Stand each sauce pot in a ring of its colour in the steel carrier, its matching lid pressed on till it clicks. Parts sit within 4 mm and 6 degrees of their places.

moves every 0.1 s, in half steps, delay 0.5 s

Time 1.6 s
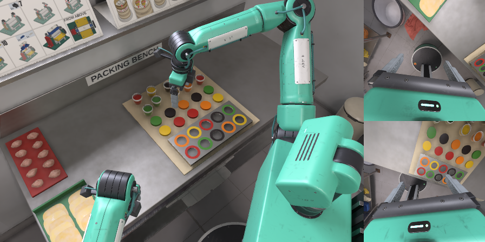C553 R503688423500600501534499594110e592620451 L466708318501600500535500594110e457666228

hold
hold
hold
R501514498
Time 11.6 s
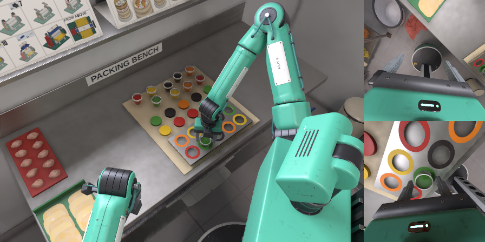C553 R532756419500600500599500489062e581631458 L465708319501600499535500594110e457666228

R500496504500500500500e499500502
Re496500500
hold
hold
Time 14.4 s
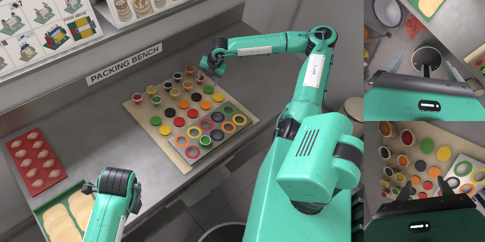C553 R536732488485598512592518466070e633659463 L466708319501600499535500594110e457666228

R473520521496492495500e453558515 Le501500503
R467516515496490495500e450546516
R463508510499488494500e444536514
R464506508499488494500e443534511
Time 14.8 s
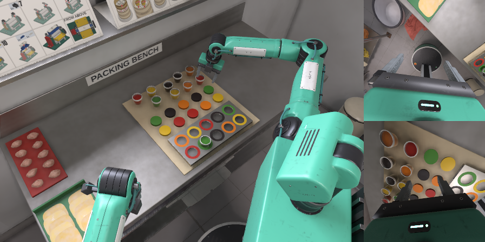C553 R535738499486599508593516466070e631674466 L466708319501600499535500594110e457666228

R464500505499488494500e444526510
R464496505499488494500e443518509
R465492504499488494500e446512506
R468490501502490494500e449506506
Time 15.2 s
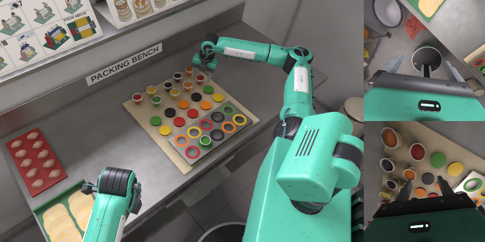C553 R530743504490599502595511471070e622686469 L466708319501600499535501594110e457666228

R471488501503492495500e455502504
R474486500502492497500e460502503
R481486500500492496500e466498502
R486488500
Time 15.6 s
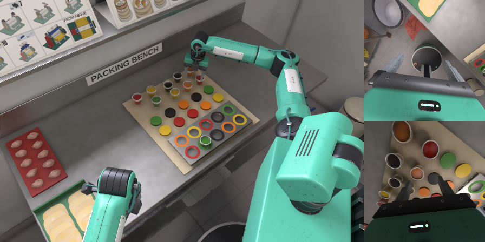C553 R522745506494600500598506480070e611691471 L466708319501600499535501594110e457666227

R488490500501496498500
R492494497
hold
hold
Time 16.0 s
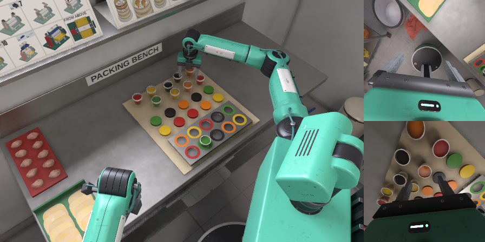C553 R515743507498600500599502487070e602692472 L466708319501600499535501594110e457666228

R502510497
R502526497
R502540497
R502546497
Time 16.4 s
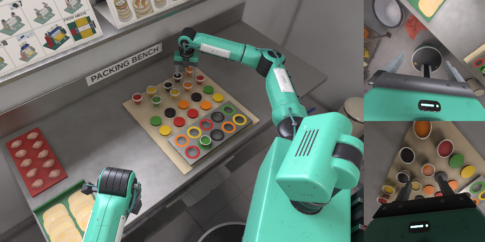C553 R512742507500600500599500490070e598692473 L466708319501600499535501594110e457666228

R502540497
R501524498
R501510498
hold
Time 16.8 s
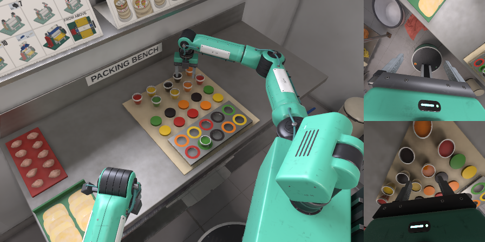C553 R512744507500600500599500490070e598692473 L466708319501600499535500594110e457666228

hold
hold
hold
R511490498
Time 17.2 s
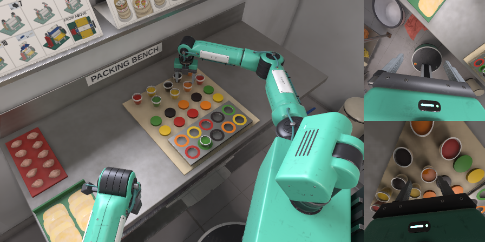C553 R512753507500600500599500490070e598694472 L466708319501600499535501594110e457666228

R517486499
R521490501
R517500499
R509504496
R504504498
hold
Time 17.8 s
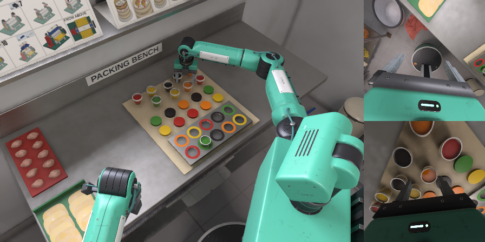C553 R513753507500600500600500490070e599694472 L466708319501600499535501594110e457666228

hold
hold
hold
R501520498
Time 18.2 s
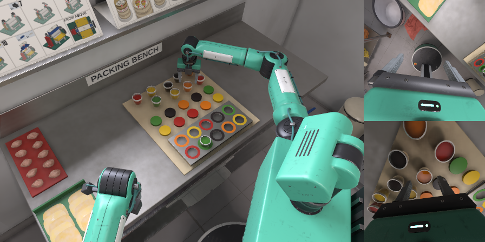C553 R516753507500600500600500490070e602693472 L466708319501600499535501594110e457666228

R501542498
R501544498
R501528498
R500512496
hold
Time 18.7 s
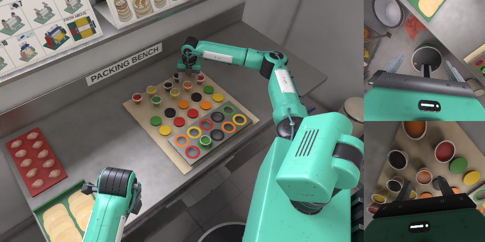C553 R516753508500600500599500490070e602693472 L466708319501600499535500594110e457666228

hold
R501496498500500500471
hold
hold
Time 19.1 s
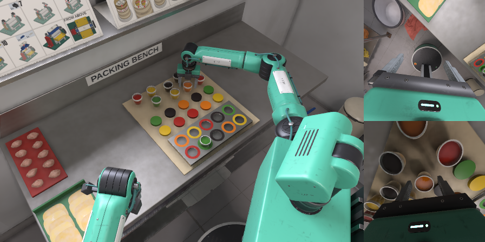C553 R516762508500600500600500490070e601696472 L466708319501600499535501594110e457666228

hold
R502494497
R501476491
R500456481500500500504
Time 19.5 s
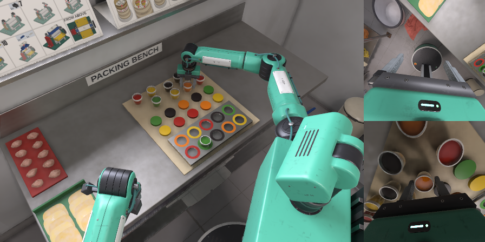C553 R516762508500600500600500490048e601696472 L466708319501600499535500594110e457666228

R497450453
R493458425
R492472405
R491484395500500500500
R490492392
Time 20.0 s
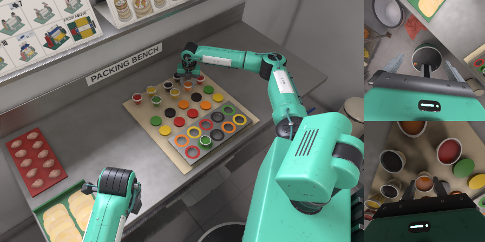C553 R516759507500600500599500490048e602695472 L466708319501600499535501594110e457666228

R488494391
R488496391e483504501
R490496389500500500500e476502501
R490494389
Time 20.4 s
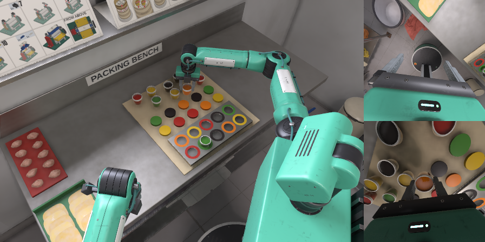C553 R514752490500600500600500490048e604693472 L466708319501600499535500594110e457666227

R490494392
R490494392
R490494392
R491496395
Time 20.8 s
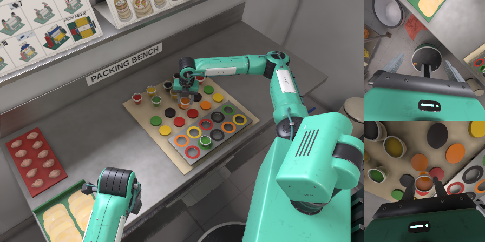C553 R511751467500600500599500490048e604693472 L466708319501600499535501594110e457666228

R491498402
R492502419500500500500
R495510437
R498516466
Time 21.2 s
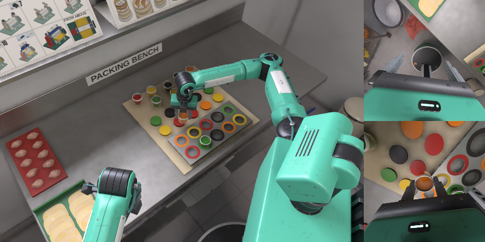C553 R508751444500600500599500490048e597696472 L466708319501600499535501594110e457666228

R500518488
R501510498
R501502498
hold
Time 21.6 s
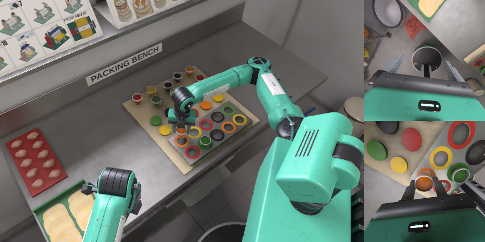C553 R506751425500600500599500490048e587700471 L466708319501600499535500594110e457666228

hold
R505502503
R510506506
R508514505
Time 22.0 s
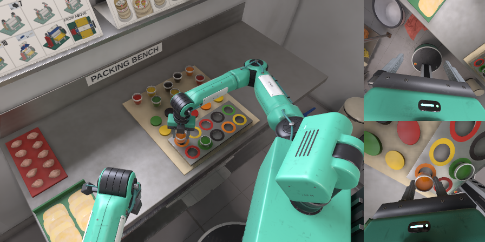C553 R506754422500600500599500490048e584702470 L466708319501600499535500594110e457666228

R506520502
R503522499
R501520498500500500514
R501512498
hold
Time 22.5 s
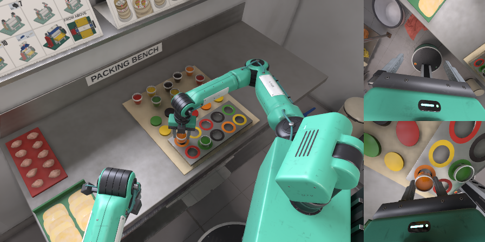C553 R507756423500600500599500490048e585702470 L466708319501600499535500594110e457666228

hold
hold
hold
R500474500
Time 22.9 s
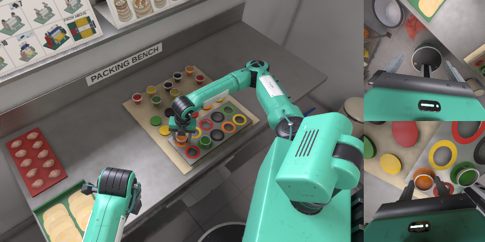C553 R507761424500600500599500490062e586704470 L466708319501600499535500594110e457666228

R497448505500500500504
R486438522
R474442541500500500504e491478504
R463464562e489482502
R453488574e486492500
R449500581
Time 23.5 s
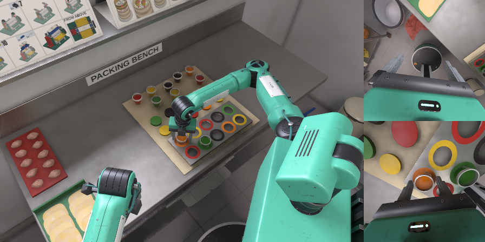C553 R507759424500600500599500490062e586703470 L466708319501600499535500594110e457666228

R448500583
R449500581
R449500581
R450500582
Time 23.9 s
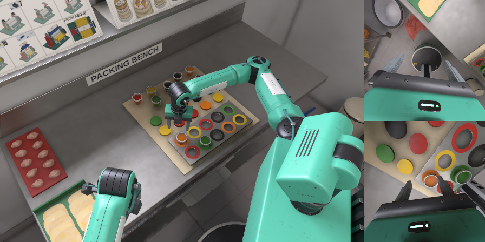C553 R502748432500600500599500490070e585699471 L466708319501600499535500594110e457666228

R449500581
R450498579
R453500574
R463506559
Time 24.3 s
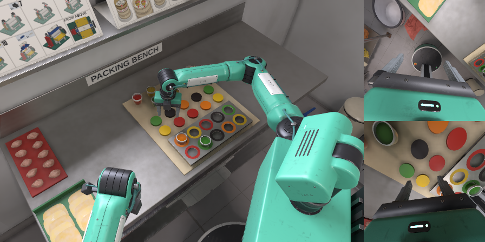C553 R490748451500600499599499490070e580699470 L466708319501600499535500594110e457666228

R473514542
R485518524
R494518506
R501510498
